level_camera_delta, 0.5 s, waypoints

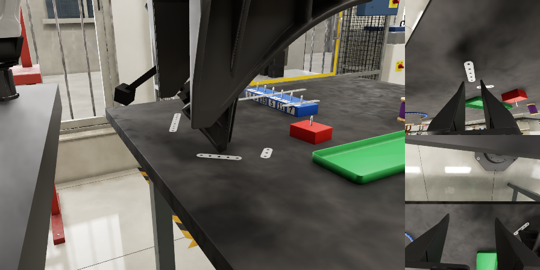R -15 50 223, -1 100 2, -35 -2 94, 75. L 22 161 429, 54 83 -13, 25 -1 97, 26. Camera 186, -1 34 94, 100 2 0

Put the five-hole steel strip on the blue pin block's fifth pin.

R500500500500500500500 L502507499500500499500
